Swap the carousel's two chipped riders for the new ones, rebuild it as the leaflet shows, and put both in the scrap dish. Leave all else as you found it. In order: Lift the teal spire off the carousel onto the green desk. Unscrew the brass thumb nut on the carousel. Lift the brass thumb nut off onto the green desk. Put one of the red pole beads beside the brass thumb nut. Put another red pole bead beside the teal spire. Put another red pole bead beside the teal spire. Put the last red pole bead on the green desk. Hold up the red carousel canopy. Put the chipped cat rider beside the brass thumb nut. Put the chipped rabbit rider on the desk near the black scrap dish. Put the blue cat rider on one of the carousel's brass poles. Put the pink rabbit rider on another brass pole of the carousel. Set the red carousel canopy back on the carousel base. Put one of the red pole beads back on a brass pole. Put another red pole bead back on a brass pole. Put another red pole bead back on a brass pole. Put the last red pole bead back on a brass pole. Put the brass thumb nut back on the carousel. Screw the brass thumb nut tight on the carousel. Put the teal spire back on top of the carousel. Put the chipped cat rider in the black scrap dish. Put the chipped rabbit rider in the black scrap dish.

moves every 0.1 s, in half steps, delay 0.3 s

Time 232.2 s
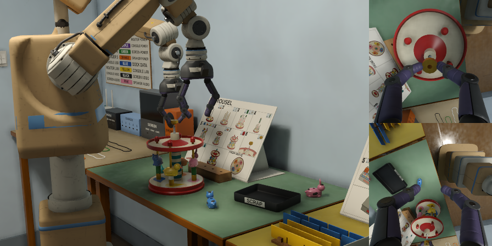C511 R507559615500600500403500478037t500473645i500527646e487472563 L487580706500600500406500466023t500519645i500479646e444494735

L498506496
L498506496
L497506497
L497506499
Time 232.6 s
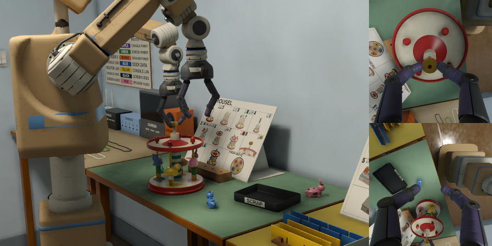C511 R507559615500600500403500478037t500473645i500527646e487472563 L487582706501600500406500466023t500519645i500479646e445495735

L497506499
L499506498
L498506496
L497506497
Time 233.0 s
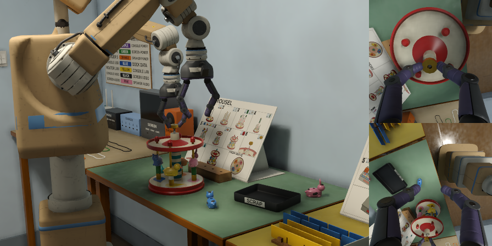C511 R507559615500600500403500478037t500473645i500527646e487472563 L487584706500600500406500466023t500519645i500479646e445496735

L497506497
L497506499
L499504498e506500493
hold
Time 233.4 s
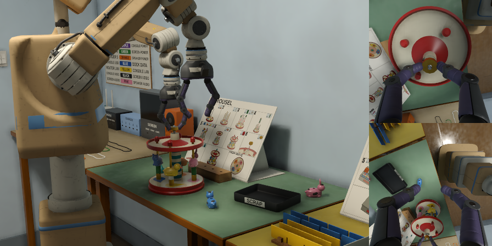C511 R507559615500600500403500478037t500473645i500527646e487472563 L487586706500600500406500466023t500519645i500479646e446497735

L497496497
hold
hold
hold
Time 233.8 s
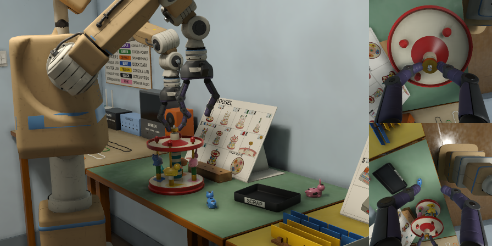C511 R506559615500600500403500478037t500473645i500527646e487472563 L487587706501600500406501466023t500519645i500479646e446497735

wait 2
L498498496500514500500
L498498496500554500500
L498498496500590500500
L498500496501608502500
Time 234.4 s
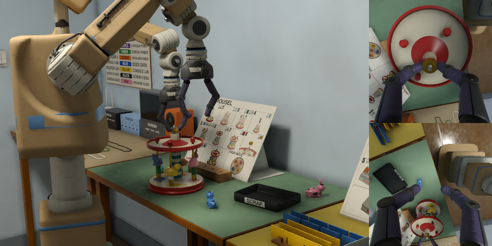C511 R507559615500600500403500478037t500473645i500527646e487472563 L487587706501600500405501468023t500519645i500479646e446497735

L498500496501612502500
L498498496500610500500
L497498497500608500500
L497500497500608500500
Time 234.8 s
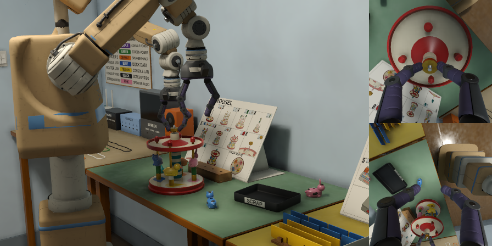C511 R506559615500600500403500478037t500473645i500527646e487472563 L487587706500600500406500534023t500519645i500480646e446496734

L496500495500608500500
L496498495500608500500
L496498495503610501500
L497498497503608501500
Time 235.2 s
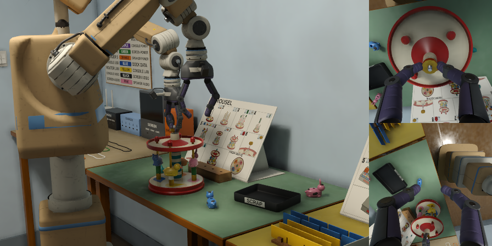C511 R507559615500600500403500478037t500473645i500527646e487472563 L487587706501600499461501592023t500519645i500480646e445495734

L497500497500610500500
L495500498500608500500
L495498498500612500500
L495500498501610502500
